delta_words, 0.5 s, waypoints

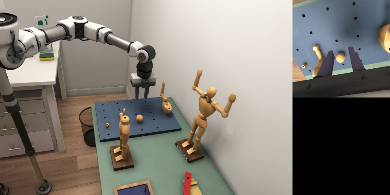R 40 566 795, 1 100 0, 96 -1 29, 35. Base. Camera 1457, 7 58 81, 99 -11 0

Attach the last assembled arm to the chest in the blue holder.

R left 86 down 62 near 33 tipaway 0
